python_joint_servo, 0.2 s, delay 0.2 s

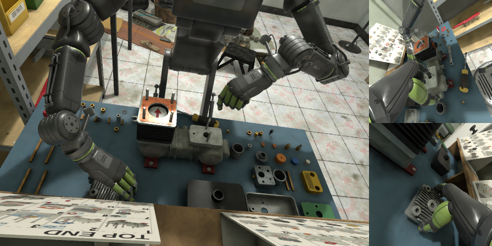R joints 59 32 -68 42 108 -61 -92, 591 -247 32, 14 -2 -99, 13 99 0, 96, tips 17 -6 124, 21 108 121, 3 106 124, -14 105 120, -37 121 88. L joints 40 40 -46 124 67 -77 -8, 371 73 182, 0 0 -100, -31 95 0, 39, tips 15 -10 124, 15 -84 125, 7 -43 74, -10 -40 66, -21 -39 60. Torso joints 458. Base. Camera 892 -154 662, -66 13 -74, -1 98 18
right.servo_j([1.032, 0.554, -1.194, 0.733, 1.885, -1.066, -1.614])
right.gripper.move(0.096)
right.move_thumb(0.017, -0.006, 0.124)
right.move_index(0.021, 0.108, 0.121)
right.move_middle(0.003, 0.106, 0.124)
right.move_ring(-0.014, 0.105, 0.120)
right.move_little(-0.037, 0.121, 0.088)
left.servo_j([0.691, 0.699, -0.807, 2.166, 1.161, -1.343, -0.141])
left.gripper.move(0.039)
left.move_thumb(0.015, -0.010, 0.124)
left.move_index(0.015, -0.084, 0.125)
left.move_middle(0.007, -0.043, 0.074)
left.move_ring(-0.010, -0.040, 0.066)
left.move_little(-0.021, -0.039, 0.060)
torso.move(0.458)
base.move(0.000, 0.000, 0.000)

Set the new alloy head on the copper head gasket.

right.servo_j([1.037, 0.549, -1.192, 0.724, 1.886, -1.072, -1.616])
right.gripper.move(0.083)
right.move_thumb(0.011, 0.015, 0.123)
right.move_index(0.021, 0.092, 0.126)
right.move_middle(0.004, 0.087, 0.125)
right.move_ring(-0.013, 0.086, 0.122)
right.move_little(-0.038, 0.122, 0.086)
left.servo_j([0.690, 0.700, -0.807, 2.166, 1.161, -1.342, -0.142])
left.move_thumb(0.015, -0.009, 0.125)
left.move_ring(-0.010, -0.040, 0.065)
